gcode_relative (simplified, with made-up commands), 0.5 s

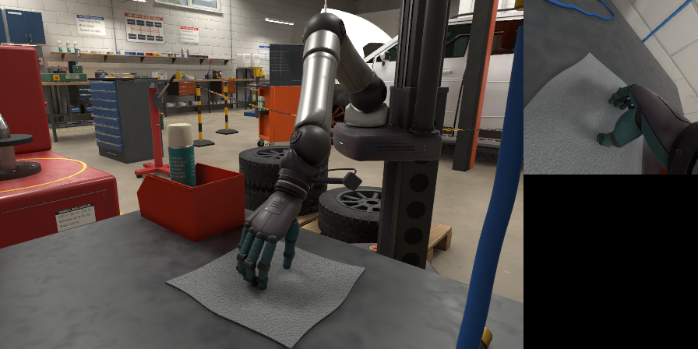R 393 607 15, 6 -4 -100, 63 78 0, 66, tips 15 6 125, 21 87 125, 4 88 125, -13 89 121, -27 91 109. Camera 430 1182 346, -3 -97 -26, -100 3 0

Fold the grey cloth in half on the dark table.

G91 G1 X-1.2 Y0.5 Z-3.5 A0.0 B0.3 C0.0 S59.4
M100 (thumb) -0.2 6.6 -0.9
M100 (index) -0.4 -5.5 0.1
M100 (middle) 0.0 -5.2 0.1
M100 (ring) 0.1 -5.6 0.0
M100 (little) -0.2 -6.1 0.4
